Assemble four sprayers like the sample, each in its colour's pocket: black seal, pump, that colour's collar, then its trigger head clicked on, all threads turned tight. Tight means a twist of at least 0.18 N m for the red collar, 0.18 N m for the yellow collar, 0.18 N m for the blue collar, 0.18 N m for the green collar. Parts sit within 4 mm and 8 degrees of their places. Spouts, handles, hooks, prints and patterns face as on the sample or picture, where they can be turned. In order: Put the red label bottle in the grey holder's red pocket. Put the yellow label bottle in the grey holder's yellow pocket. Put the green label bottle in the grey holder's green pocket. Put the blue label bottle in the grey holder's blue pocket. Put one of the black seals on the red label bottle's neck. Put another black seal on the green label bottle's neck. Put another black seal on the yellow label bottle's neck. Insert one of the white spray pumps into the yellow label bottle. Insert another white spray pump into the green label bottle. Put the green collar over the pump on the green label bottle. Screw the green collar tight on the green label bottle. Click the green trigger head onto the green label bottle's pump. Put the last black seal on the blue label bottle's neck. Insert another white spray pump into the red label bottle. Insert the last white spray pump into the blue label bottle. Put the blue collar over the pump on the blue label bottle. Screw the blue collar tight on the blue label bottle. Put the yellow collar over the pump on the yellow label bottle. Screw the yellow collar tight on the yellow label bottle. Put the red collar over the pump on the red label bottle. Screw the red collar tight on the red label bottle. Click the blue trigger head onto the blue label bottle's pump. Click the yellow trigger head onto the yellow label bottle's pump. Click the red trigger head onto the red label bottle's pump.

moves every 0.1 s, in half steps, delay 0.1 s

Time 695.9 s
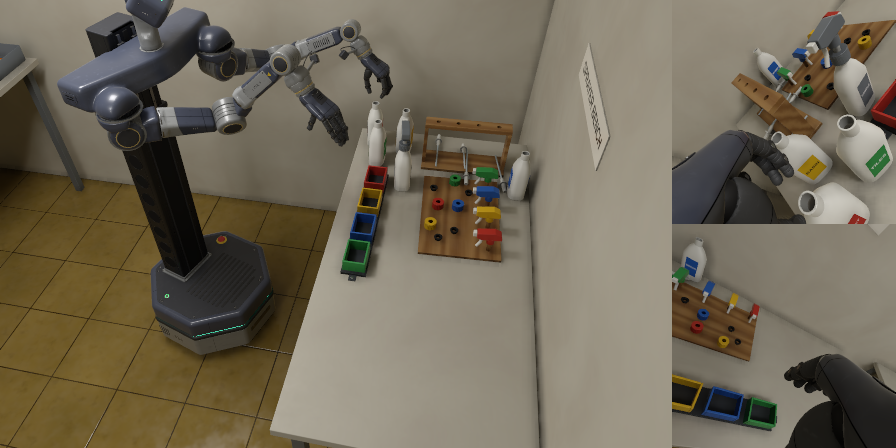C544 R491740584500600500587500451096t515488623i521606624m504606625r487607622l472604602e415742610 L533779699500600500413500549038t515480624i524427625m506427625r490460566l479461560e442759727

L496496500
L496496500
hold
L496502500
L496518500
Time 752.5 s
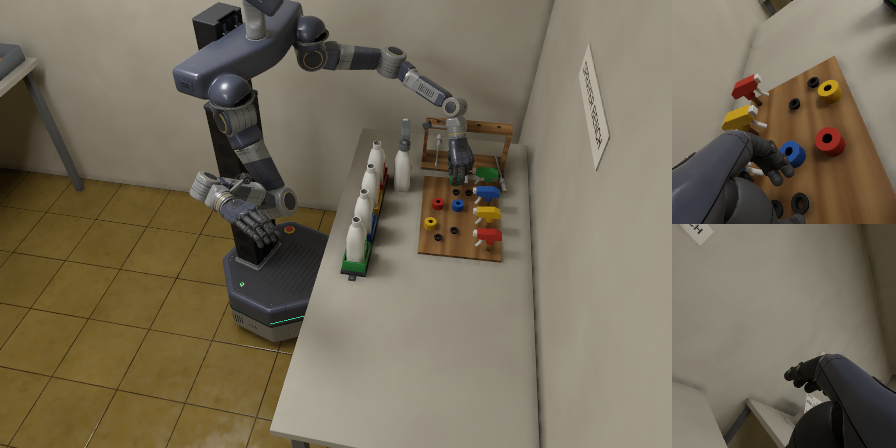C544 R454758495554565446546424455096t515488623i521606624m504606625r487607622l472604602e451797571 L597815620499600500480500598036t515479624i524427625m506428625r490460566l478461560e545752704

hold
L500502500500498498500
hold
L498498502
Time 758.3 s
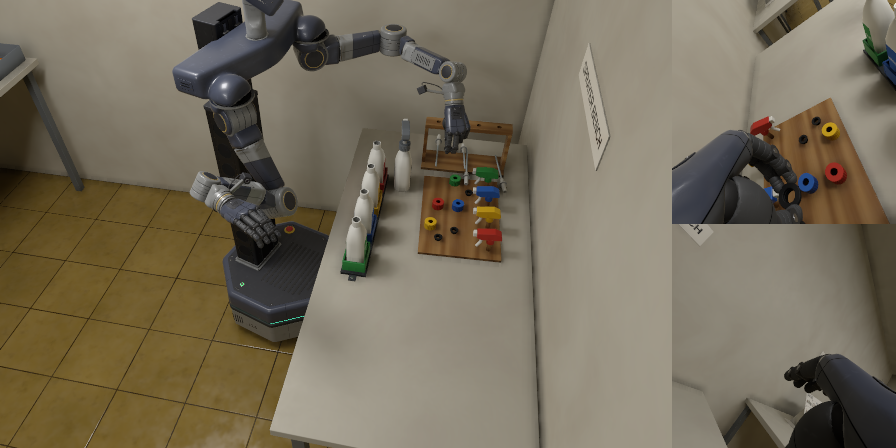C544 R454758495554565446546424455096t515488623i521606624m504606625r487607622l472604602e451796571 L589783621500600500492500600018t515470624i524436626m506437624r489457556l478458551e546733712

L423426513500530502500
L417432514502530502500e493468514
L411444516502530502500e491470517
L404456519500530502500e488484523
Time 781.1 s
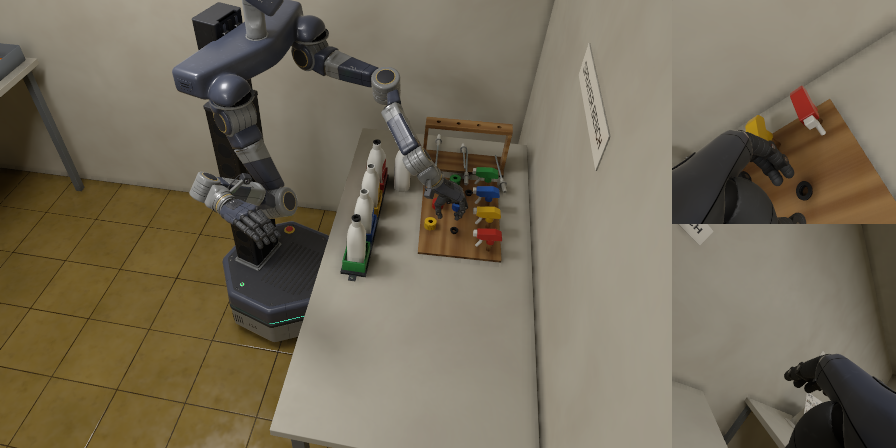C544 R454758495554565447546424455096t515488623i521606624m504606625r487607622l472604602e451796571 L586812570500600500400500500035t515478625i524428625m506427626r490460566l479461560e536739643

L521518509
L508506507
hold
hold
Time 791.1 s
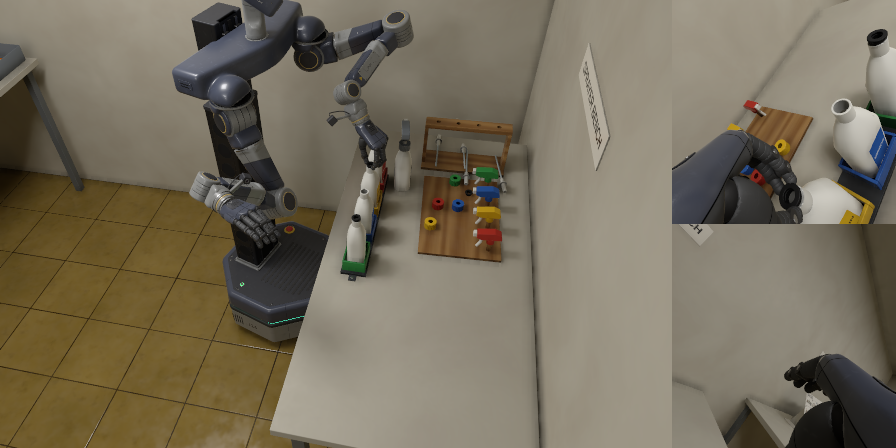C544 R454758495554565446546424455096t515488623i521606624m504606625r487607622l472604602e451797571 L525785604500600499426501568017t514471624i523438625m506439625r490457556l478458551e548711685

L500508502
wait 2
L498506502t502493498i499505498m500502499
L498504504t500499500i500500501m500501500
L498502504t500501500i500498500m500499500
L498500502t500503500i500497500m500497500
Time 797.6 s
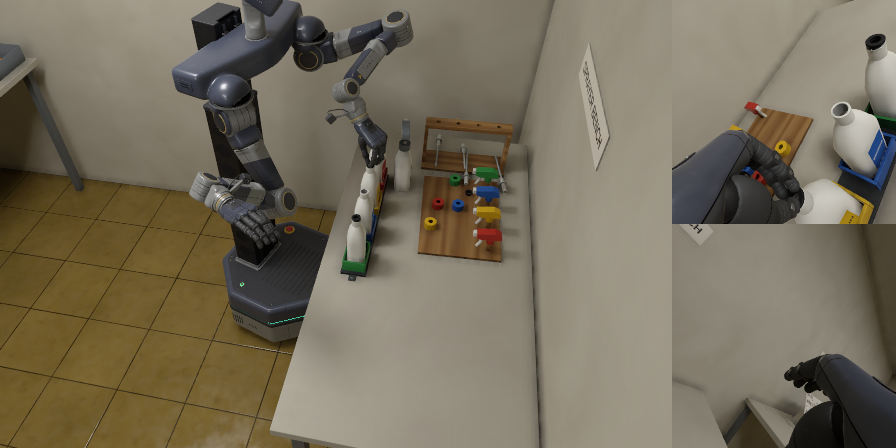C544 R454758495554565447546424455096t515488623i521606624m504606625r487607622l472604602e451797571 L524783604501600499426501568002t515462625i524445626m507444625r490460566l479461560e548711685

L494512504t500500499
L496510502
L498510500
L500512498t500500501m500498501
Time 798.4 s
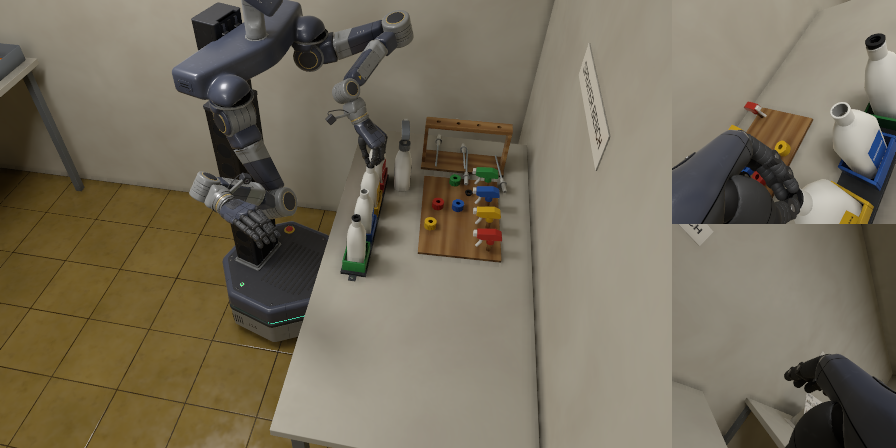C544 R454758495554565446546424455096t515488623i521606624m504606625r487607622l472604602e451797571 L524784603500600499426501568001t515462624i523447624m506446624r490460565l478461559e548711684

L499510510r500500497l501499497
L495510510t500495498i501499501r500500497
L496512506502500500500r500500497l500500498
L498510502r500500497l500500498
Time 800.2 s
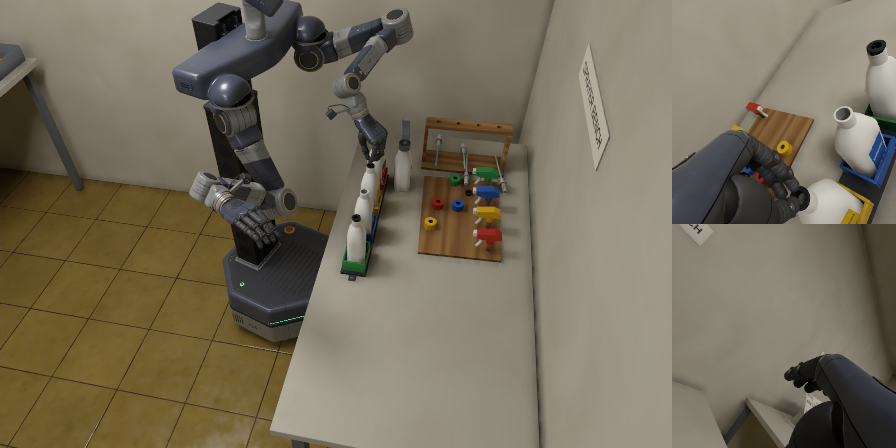C544 R454758495554565446546424455096t515488623i521606624m504606625r487607622l472604602e451797571 L524779604499600500426499568002t515462624i523445625m506445625r490460566l479461559e547710686

L500498502i500499500m500499500
L500492502t500509500i500491500m500491500
L498486502500500498500t500517500i500483500m500483500
L498486502t500515500
R498498502 L498492502
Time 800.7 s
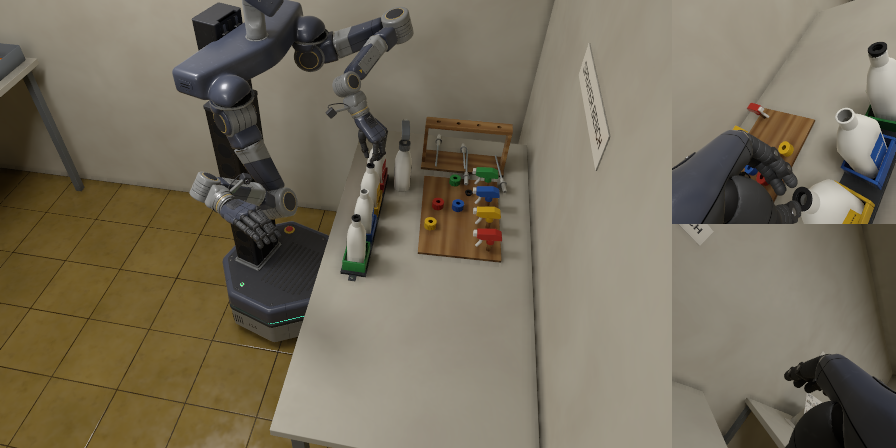C544 R454758495554565446546424455096t515488623i521606624m504606625r487607622l472604602e451797571 L524778604500600500426500568018t515470625i523437625m506436625r490460566l479461559e547709686

L500496502
hold
hold
hold
L507492509498500500500t500496500i500504500m500505500
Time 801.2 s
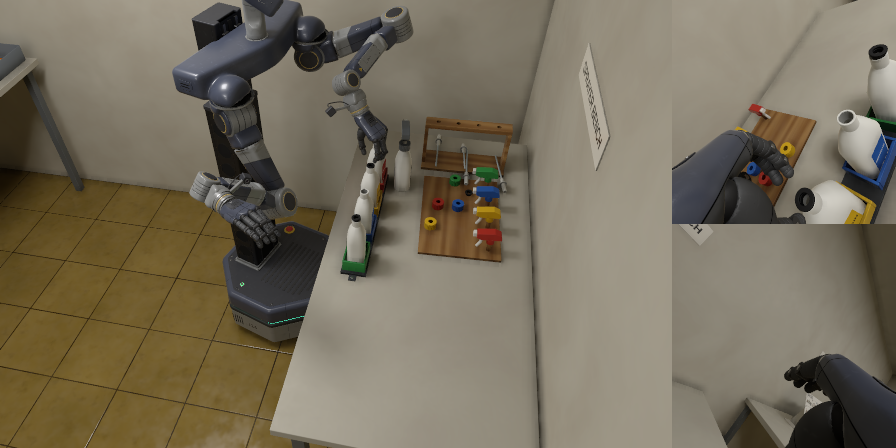C544 R454758495554565447546424455096t515488623i521606624m504606625r487607622l472604602e451796570 L524777604500600501426500568036t515479624i523428625m506427625r490460566l479461559e547708686

L517484517496498502500t500495499i500502499m500502499
L526478526496498502500t500491499i500504500m500504499r500499498l500500498e502520552
L536474533496498502500t500499500i500501500m500501500r500499500l500501500e503534566
L547470541494496504500t500497500i500502500m500503500r500500499l500500499e498546584
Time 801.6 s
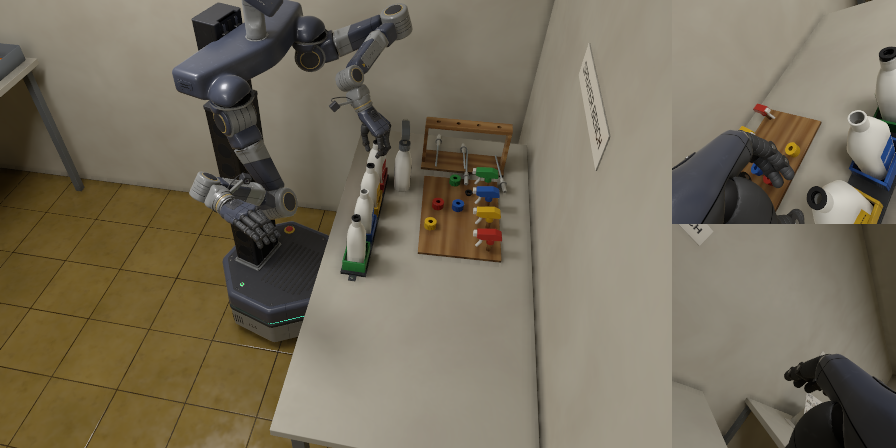C544 R454758495554565447546424455096t515488623i521606624m504606625r487607622l472604602e451796570 L527774607499600498426501567028t515474624i523430625m506430625r490460565l479461559e547710694

L557464548494494504500t500501500i501500500m500500501r500500501l500500501e490542592
L564460555494494504500t500502500i500501500m500501500e477528597
L570458559492492503500e465514598
L574458563490490503500e457514593
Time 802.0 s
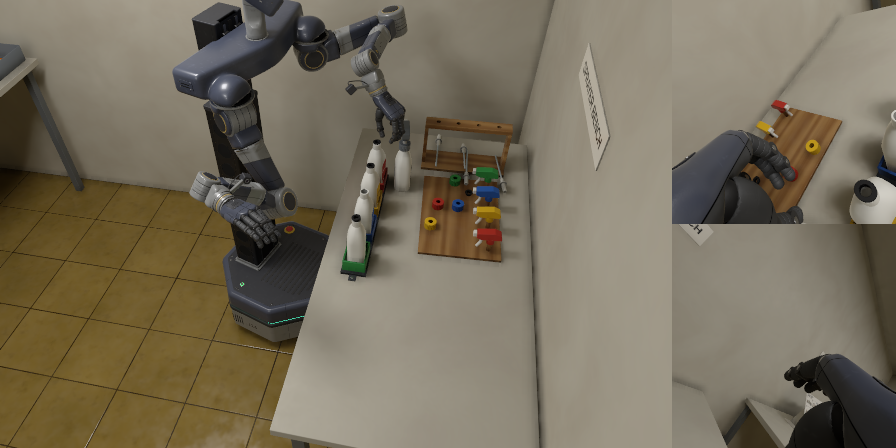C544 R454758495554565447546424455096t515488623i521606624m504606625r487607622l472604602e451796571 L540766617497600494423502564026t515473624i524432625m506432625r490460565l479461559e544718713

L578462568492490503500
L579472570492490503500
L579484570492488505500e460534561
L581496572492486505500e460530551
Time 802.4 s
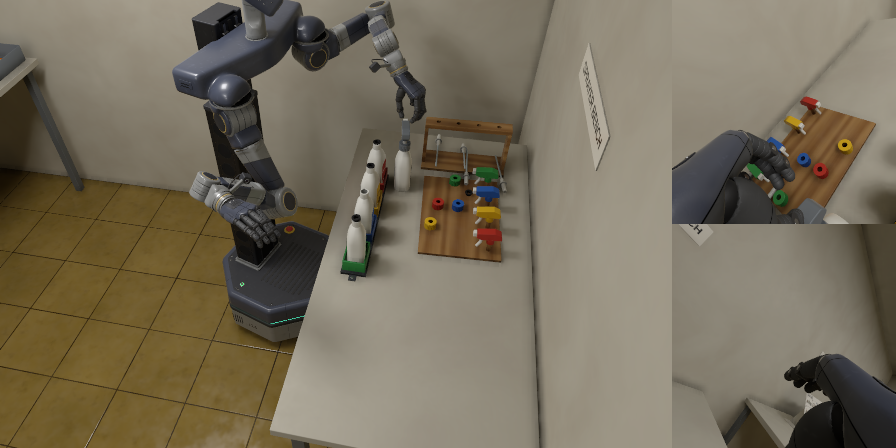C544 R454758495554565447546424455096t515488623i521606624m504606625r487607622l472604602e451796570 L557758631495599486419504558027t515474624i523432625m506433625r490460566l479461559e535723732

L581504574492486503500e463536544
L579512574492484503500e467538536
L577516573492484505500e474536524
L575522573492482505500e477536520
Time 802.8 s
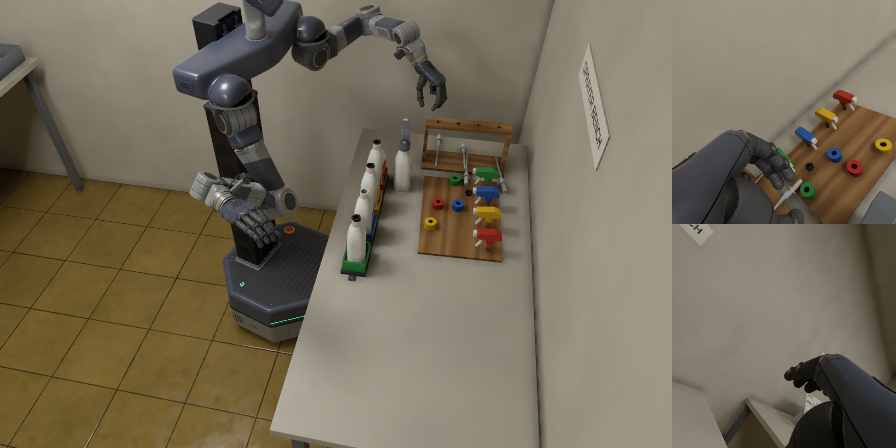C544 R454758495554565446546424455096t515488623i521606624m504606625r487607622l472604602e451797570 L575759647493597479413504548027t515474624i523432625m506433625r490460566l479461559e526730742

L575528571492482503500e479532517
L573534569492480503500e485530509
L571542569492478505500e492534501
L568552565492478505500e494536500
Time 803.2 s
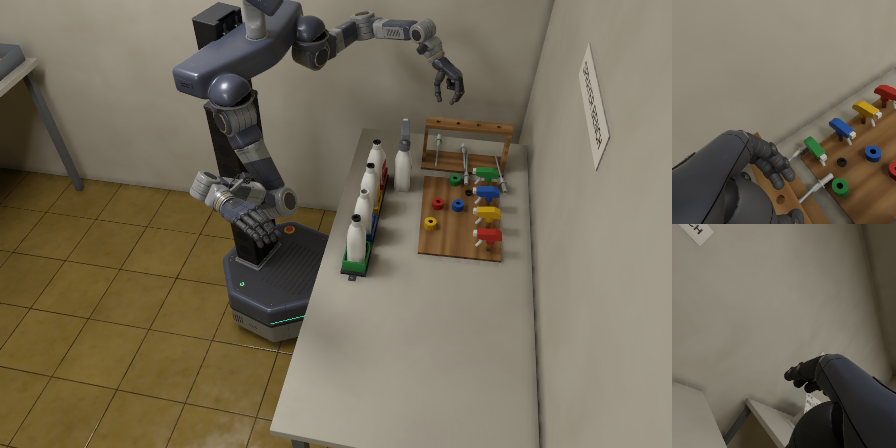C544 R454758495554565446546424455096t515488623i521606624m504606625r487607622l472604602e451796571 L592765663492595471407503536027t515474624i523432625m506433625r490460566l479461559e522738745

L564558561494478504500e498532496
L558568556494480504500e499540492
L553576550494484504500e501540488
L545586543498490502500
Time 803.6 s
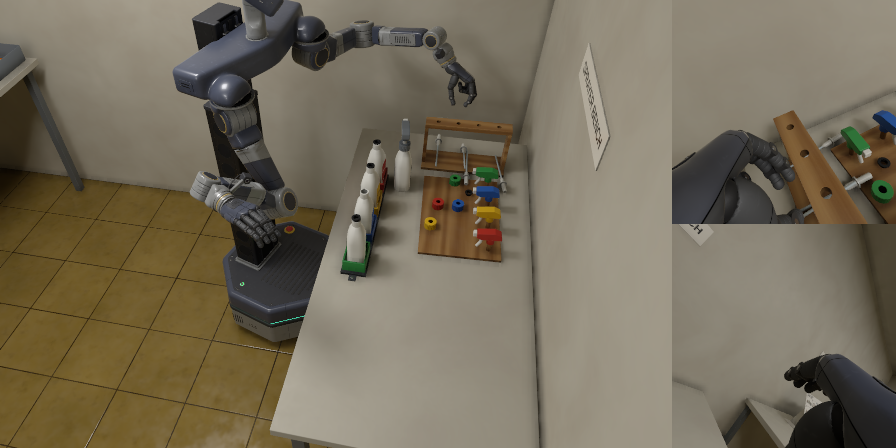C544 R454758495554565446546424455096t515488623i521606624m504606625r487607622l472604602e452796570 L607778677493593464402501520027t515474624i523432625m506433625r490460566l479461559e521746745

L538590535
L528594526
L519596517e502544478
L511588513e499538480
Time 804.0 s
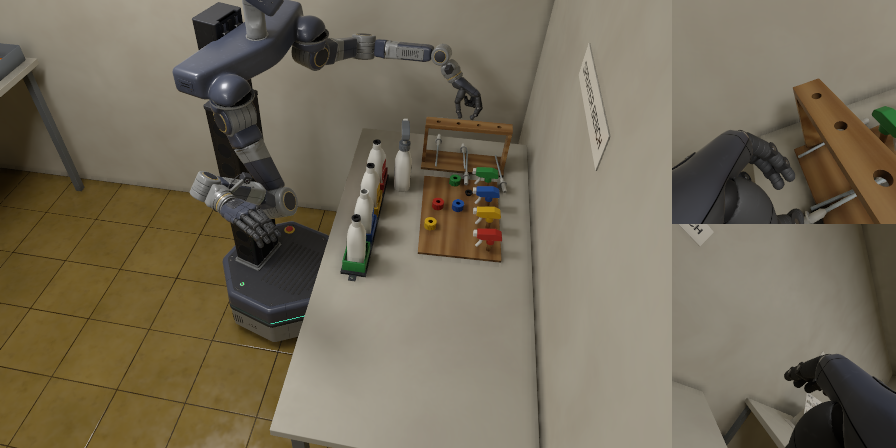C544 R454758495554565446546424455096t515488623i521606624m504606625r487607622l472604602e451796571 L615796684493592462401499516027t515474624i523432625m506433625r490460566l479461559e521757740

L506574506e499532482
L502556504
L500540502
L498520500
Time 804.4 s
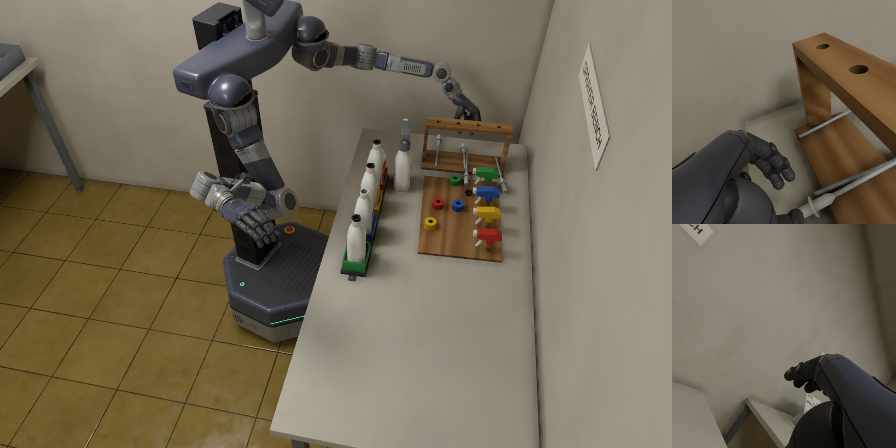C544 R454758495554565446546424455096t515488623i521606624m504606625r487607622l472604602e452797570 L618816687494593463401500516027t515474624i523432625m506433625r490460566l479461559e521764736

hold
L498498500
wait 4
L498496498
hold
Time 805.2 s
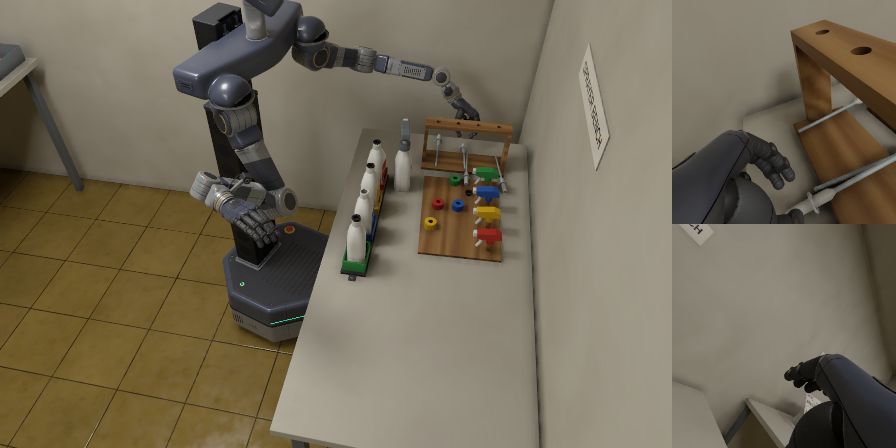C544 R454758495554565446546424455096t515488623i521606624m504606625r487607622l472604602e452797570 L618819687494593463401500516027t515474624i523432625m506433625r490460566l479461559e521765735

hold
hold
L498514498
L496532496
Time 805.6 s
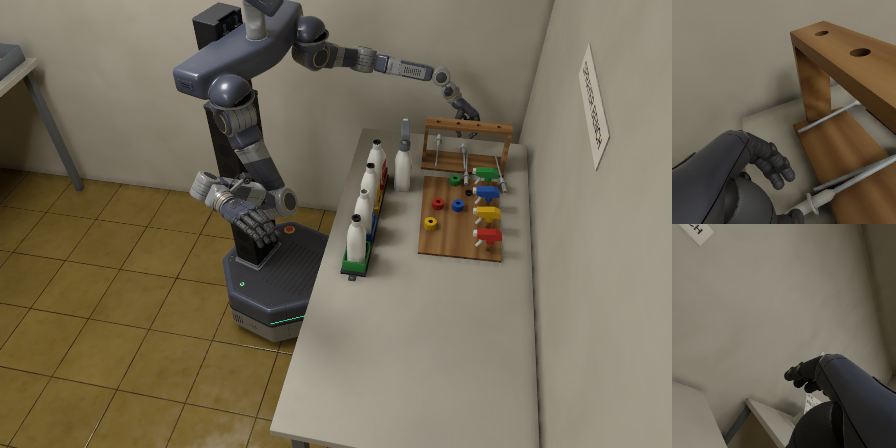C544 R454758495554565446546424455096t515488623i521606624m504606625r487607622l472604602e452797570 L618819687494593463401500516027t515474624i523432625m506433625r490460566l479461559e521765735

L496542496
L498540500
L498534500
L496524500
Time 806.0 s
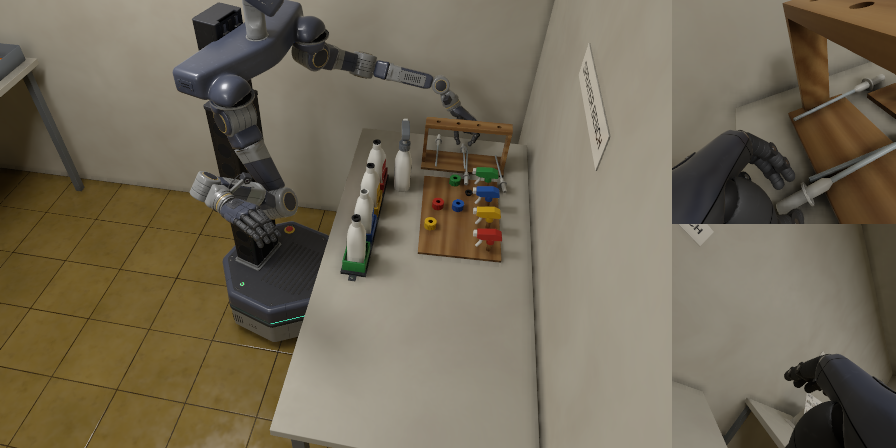C544 R454758495554565446546424455096t515488623i521606624m504606625r487607622l472604602e452797570 L618828686494593463401500516027t515474624i523432625m506433625r490460566l479461559e521769732

L496512500e500500498
L498502500
Lm500499500
hold
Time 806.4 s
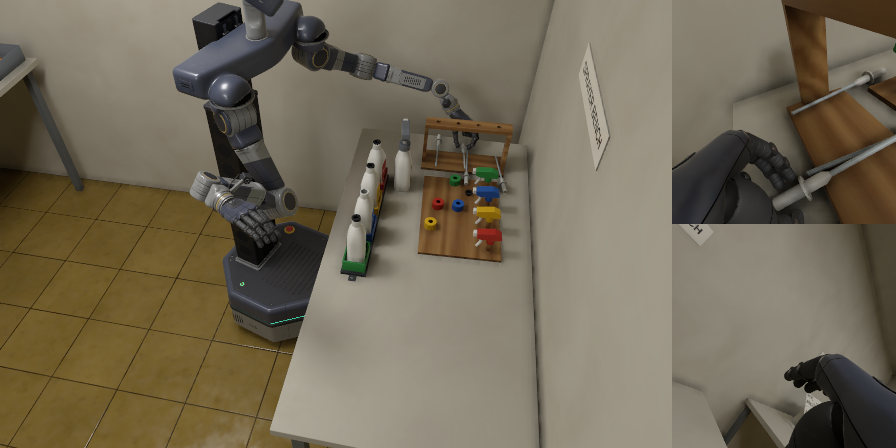C544 R454758495554565446546424455096t515488623i521606624m504606625r487607622l472604602e451797570 L618831686494593463401500516027t515474624i523432625m506432625r490460566l479461559e521770731

Lt500497500i500503500m500504500
Lt500496500i500504500
Li500504500m500504500
Lt500497500i500504500m500504500
Lt500497500i500504500m500504500
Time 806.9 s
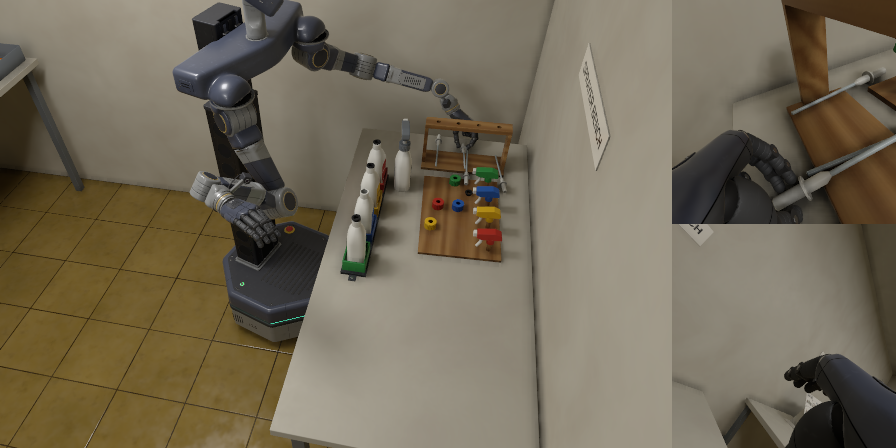C544 R454758495554565446546424455096t515488623i521606624m504606625r487607622l472604602e452797570 L618831686494593463401500516019t515471624i523436625m506437625r490460566l479461559e521770731

Lt500497500i500504500m500504500
Lt500497500i500504500m500504500
Lt500497500i500505500m500504500
Lt500501500i500505500m500505500
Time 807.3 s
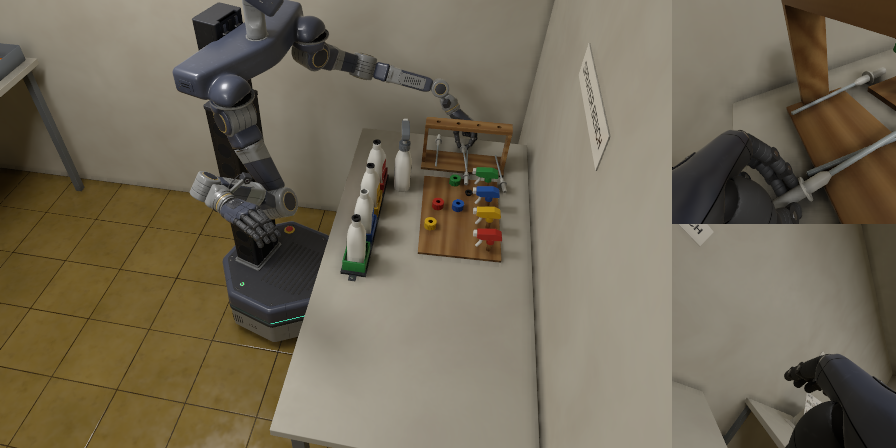C544 R454758495554565446546424455096t515488623i521606624m504606625r487607622l472604602e451797570 L618831686494593463401500516012t515468624i524441625m506441625r490460566l479461559e521770731

Lt500498500i500501500m500501500
Lt501493498i499501499m500501499r500500498l500500499
Lt501489497i499501498m500501498r500500497l501500497
Lt501491497m500502498
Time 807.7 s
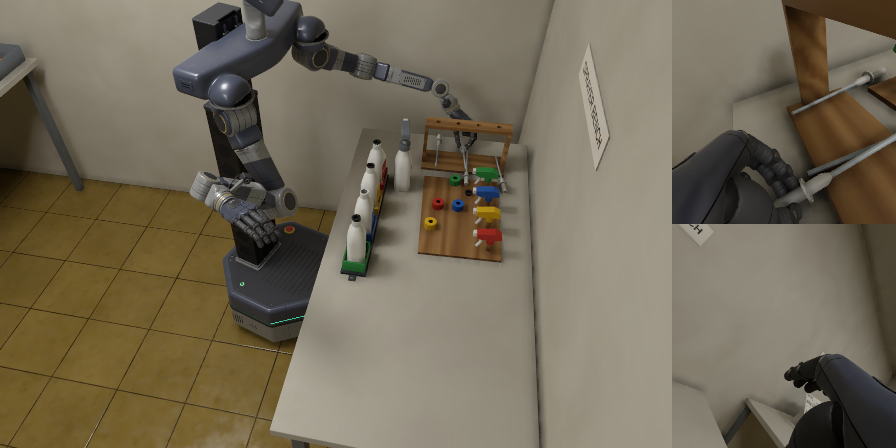C544 R454758495554565446546424455096t515488623i521606624m504606625r487607622l472604602e452797570 L618831686494593463401500516010t515468624i523442625m506442625r490460565l479461559e521770731

Lt500491498i500505499m500505498r500500497l501499497
Lt500492498r500500497l500500498
Ll500500498
Lr499500497l500500498
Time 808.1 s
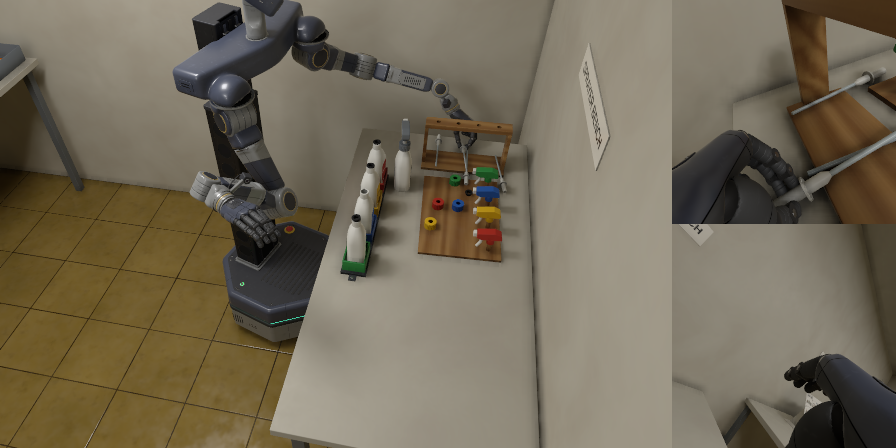C544 R454758495554565446546424455096t515488623i521606624m504606625r487607622l472604602e451797570 L618831686494593463401500516009t515467624i524442626m507442625r491460561l479460555e521770731

L498498500
L500490504r500499497l500499498
L499480510500500498500
L501472514502502494500
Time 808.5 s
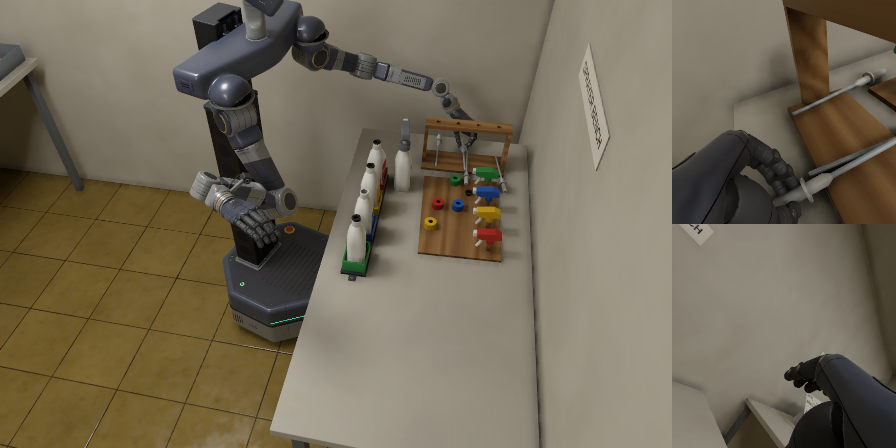C544 R454758495554565446546424455096t515488623i521606624m504606625r487607622l472604602e451797570 L618830686494593463401500516009t515467624i524443626m507442625r490460558l479460553e521770732

L501466516507506492500r499499499l500499499
L499462516509508491500
L499460518511510487500
L499456520513514485500r500499499l500499499
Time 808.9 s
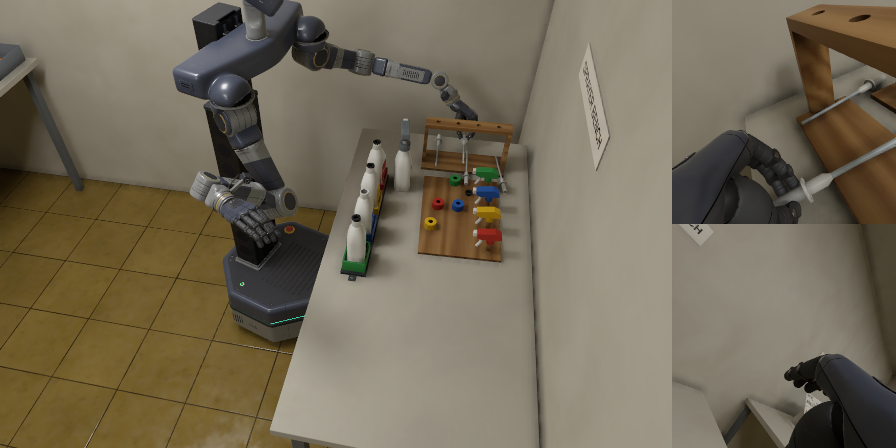C544 R454758495554565446546424455096t515488623i521606624m504606625r487607622l472604602e451797570 L618822691499595468402505520009t515467624i524443626m507442625r490458557l478459552e520768735

L500450522513514483500e491478521
L500444526515516481500
L500440530517518479500
L500434530518518477500
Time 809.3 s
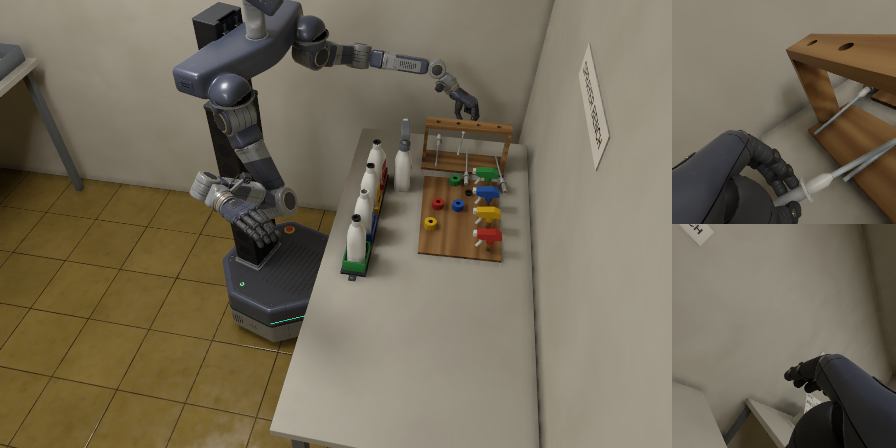C544 R454758495554565446546424455096t515488623i521606624m504606625r487607622l472604602e451796571 L619811696509597479407515533009t515467624i524443626m507442625r490458556l478458551e517764740

L500432530520520475500
L500432534520520475500e484478523
L500432534520520475500e485480521
L500432534520520475500e487482517
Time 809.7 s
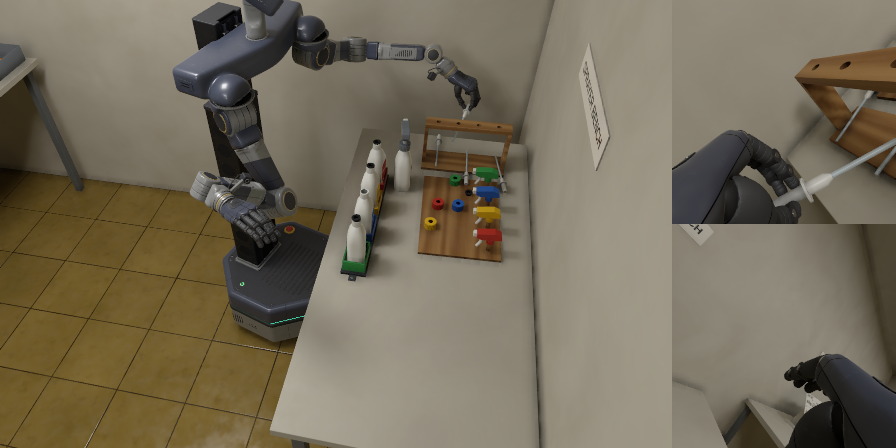C544 R454758495554565446546424455096t515488623i521606624m504606625r487607622l472604602e451796571 L620797704525597491417526549009t515467624i524443626m507442625r490458556l478458551e513760745

L500432532520520475500e487484515
L498428532518520475500t502492498r500499500e485486515
L490426527516522475500e483488515
L481420517516524475500
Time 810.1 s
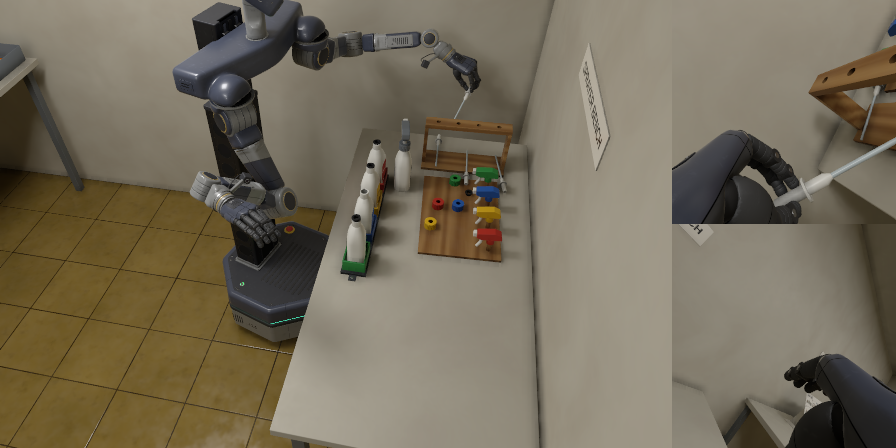C544 R454758495554565446546424455096t515488623i521606624m504606625r487607622l472604602e451797571 L621781712542591500431532566009t516467624i524443626m507442625r490457556l478458551e510756748

L470418506516524475500
L459420491514524475500
L451424481514524475500e469496516
L446430472514524475500e469498514
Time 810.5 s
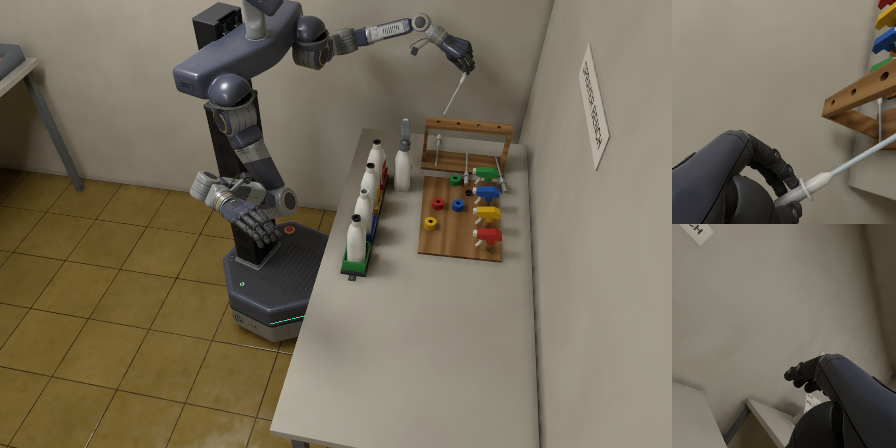C544 R454758495554565446546424455096t515488623i521606624m504606625r487607622l472604602e451796571 L614763712559581501452535580009t516467624i524443626m507443625r490457556l478458551e504755752

L440434464512526477500e469504510
L437438458510526477500e474508506
L433442453510528477500e482522499
L431444449508528476500e497544484
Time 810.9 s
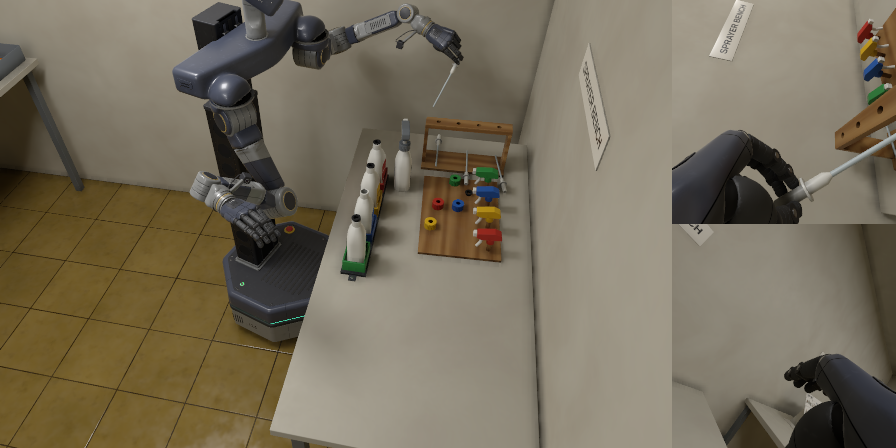C544 R454758495554565446546424455096t515488623i521606624m504606625r487607622l472604602e451796571 L602749703573568495475533591009t516467624i524443626m507443625r490457556l478458551e497755754

L431444449508528476500e512556469
L432446445508528478500e525556462
L430450443506530478500e526540468
L430454439505530480500
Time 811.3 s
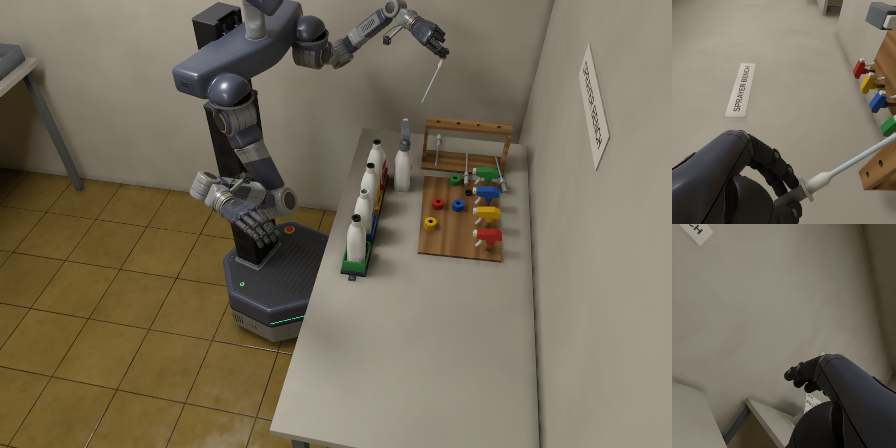C544 R454758495554565446546424455096t515488623i521606624m504606625r487607622l472604602e451796571 L587736691582555482501529596009t516467624i524443626m507443625r490457556l478458551e498766749

L428456437505530480500
L426460433503532480500
L427466431503532482500e515498493
L429474427501532482500e517496493
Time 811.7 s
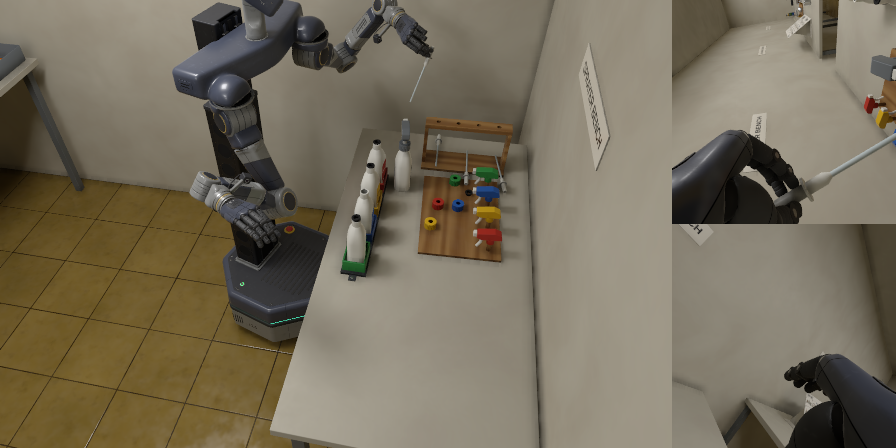C544 R454758495554565446546424455096t515488623i521606624m504606625r487607622l472604602e452797570 L572727676583543465528523593009t516467624i524443626m507443625r490457556l478458551e502769746

L431480425501532482500e523500488
L433486423501532484500e529502482
L433492419501534486500e534502478
L433500419499534486500e534508474
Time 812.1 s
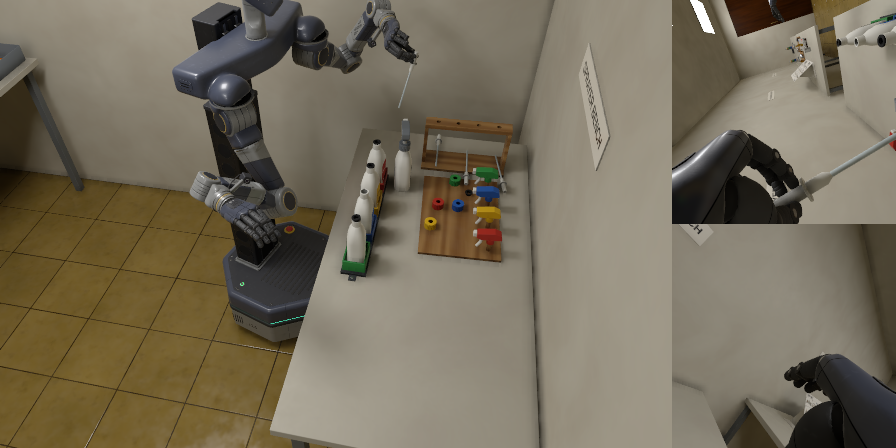C544 R454758495554565446546424455096t515488623i521606624m504606625r487607622l472604602e451796571 L557722658577534446552516584009t516467624i524443626m507443625r490457556l478458551e507768744

L438506417499534486500t500491498m499503499e536510470
L440514418499534488500e537514464
L442522416499534488500e535518458
L446530416499534488500e533522452
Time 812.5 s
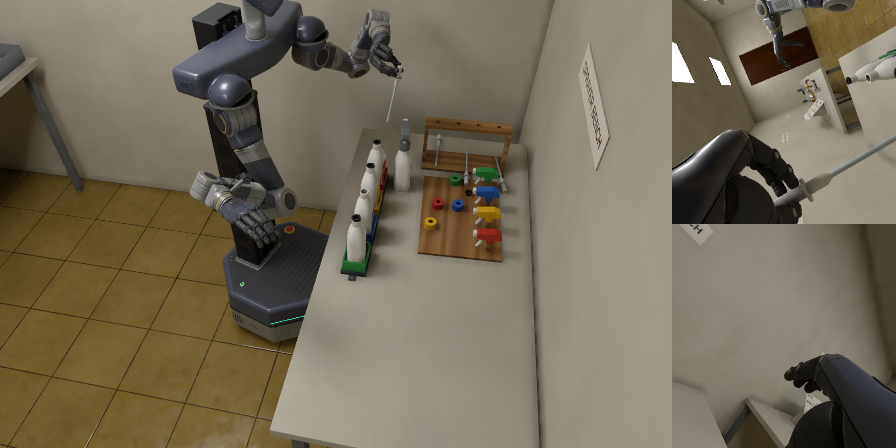C544 R454758495554565446546424455096t515488623i521606624m504606625r487607622l472604602e452797570 L544724641565527429571511570009t516467624i524443626m506442625r490457556l478458551e515770737

L450534416497534488500e530522448
L452536418497534490500
L455536423499534492500
L459532431499530492500
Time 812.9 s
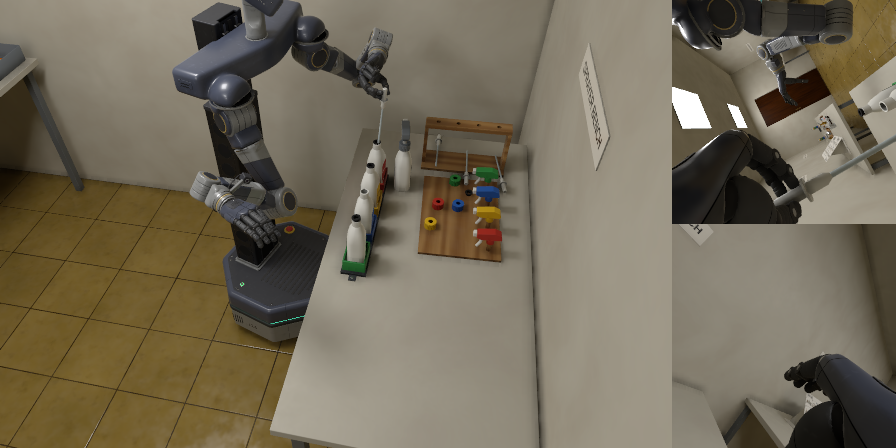C544 R454758495554565446546424455096t515488623i521606624m504606625r487607622l472604602e451796571 L531732619544520413589504546009t515467625i524443626m506442625r490457556l478458551e521775726

L464528441499526492500e523508457
L473522456498520494500e516502469
L480516469500514496500
L489510485500508498500
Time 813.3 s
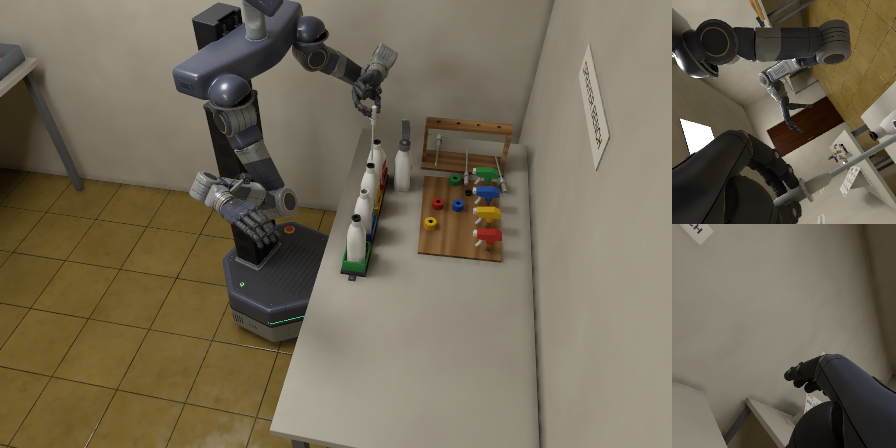C544 R454758495554565446546424455096t515488623i521606624m504606625r487607622l472604602e451797570 L524738606529518406596500529009t515467625i524443626m506442625r490457556l478458551e526778716

hold
hold
L498498502
L498498502
L498502504
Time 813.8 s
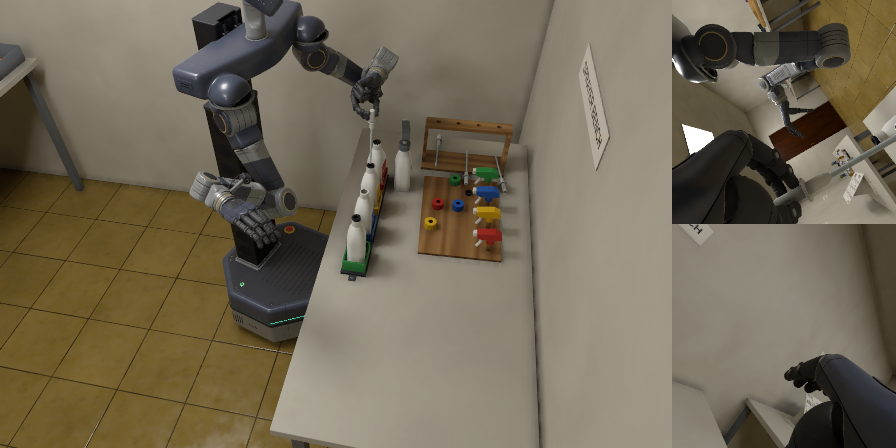C544 R454758495554565446546424455096t515488623i521606624m504606625r487607622l472604602e451796571 L523739605527518405596499527009t515467625i524443626m506442625r490457556l478458551e527778714

L497504508502500498500
hold
hold
hold
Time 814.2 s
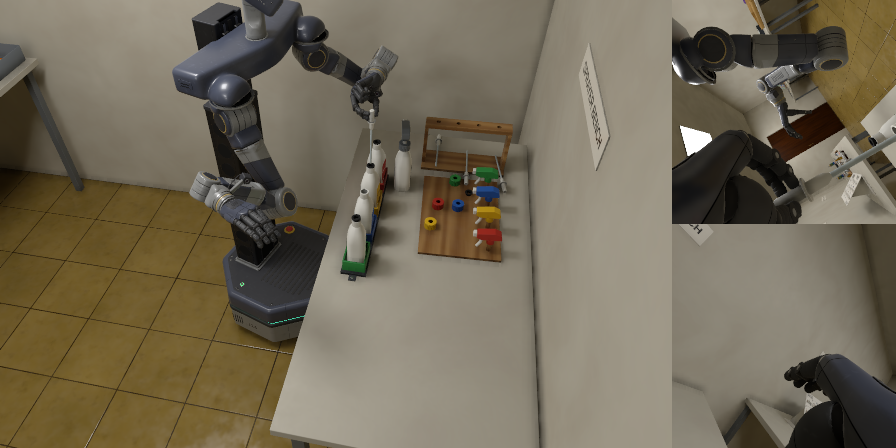C544 R454758495554565446546424455096t515488623i521606624m504606625r487607622l472604602e451796571 L523739606527518405596498527009t515467625i524443626m506442625r490457556l478458551e527778715

hold
hold
L498500502
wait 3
L498500502498500500500
L498502502
L498506502
L498508502
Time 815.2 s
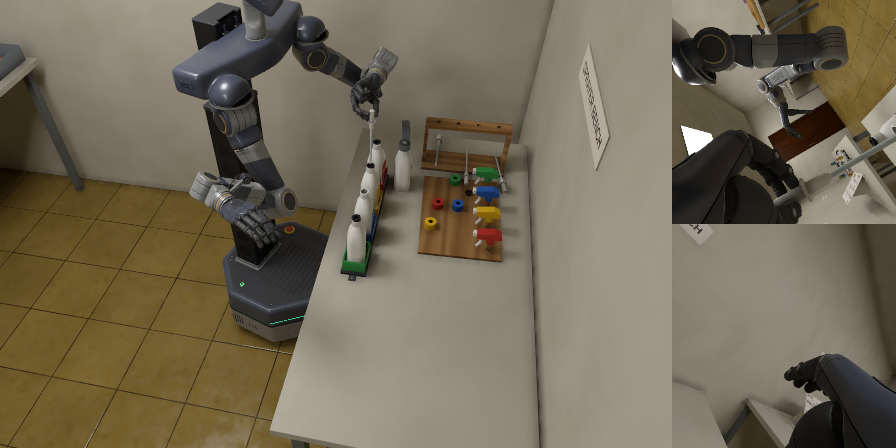C544 R454758495554565446546424455096t515488623i521606624m504606625r487607622l472604602e451796571 L523740606527518405596499527009t515467625i524443626m506442625r490457556l478458551e526779715

L498512502
L498514502500500498500
L500514502
L500514502
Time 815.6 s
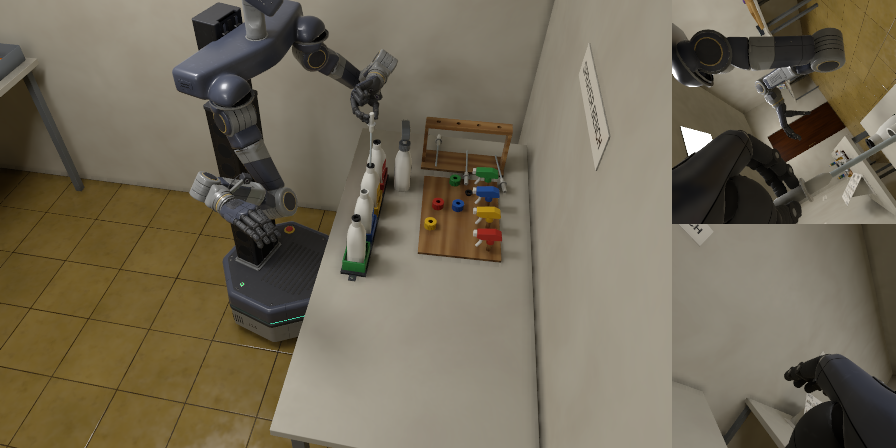C544 R454758495554565446546424455096t515488623i521606624m504606625r487607622l472604602e451796571 L523742606527518405596498527009t515467625i524443626m506442625r490457556l478458551e524781715

hold
L498502502
hold
hold
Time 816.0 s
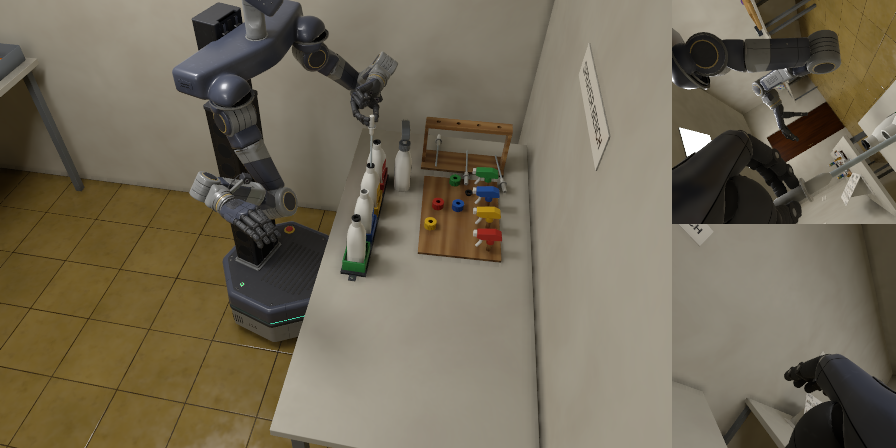C544 R454758495554565446546424455096t515488623i521606624m504606625r487607622l472604602e451796571 L523745606527517405596498527009t515467625i524443626m506442625r490457556l478458551e522783715

L498514500t501490497i498506498m500505498
L498532500500500502500t502486495i498508497m500507497
L498548502e460530503
L498560502t502485495i499509497m499507497e450536505
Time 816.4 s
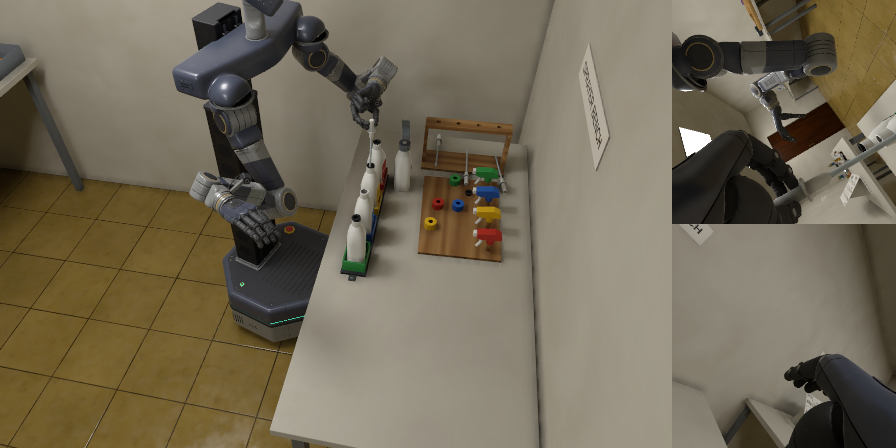C544 R454758495554565447546424455096t515488623i521606624m504606625r487607622l472604602e451796571 L523749606527517405596499527008t515466624i523443625m507443625r490457556l478458551e519786715

L498568502e440540498
L500570502e438536494
L498564502i498508497
L498556502
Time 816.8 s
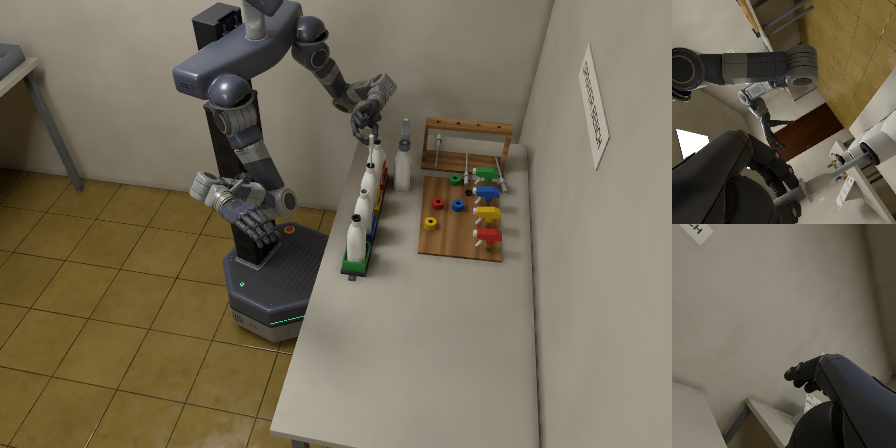C544 R454758495554565446546424455096t515488623i521606624m504606625r487607622l472604602e451796570 L523764606527517405596499527008t515466624i524443625m506443625r490457556l478458551e506794714

L498548500
L498542500
L498536502
L500532502
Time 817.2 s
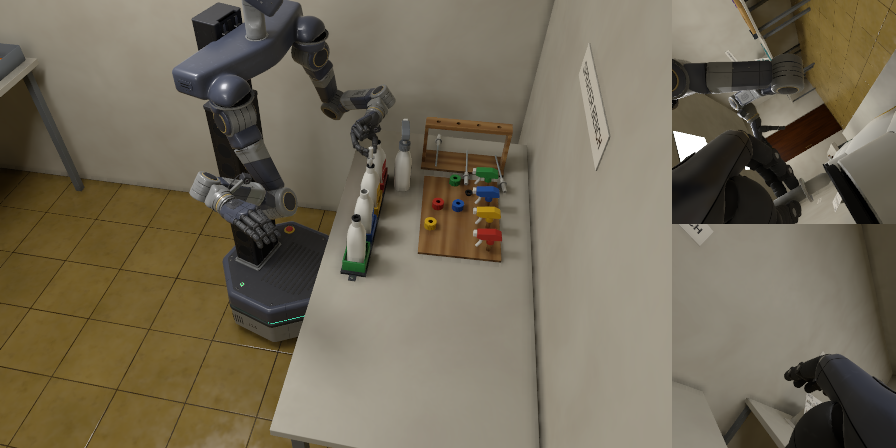C544 R454758495554565447546424455096t515488623i521606624m504606625r487607622l472604602e451797570 L523775606527517405596499527008t515466624i524443625m506443625r490457556l478458551e495799711

L500526502e484504499
L498522502e488502501
L498518502
L498514502
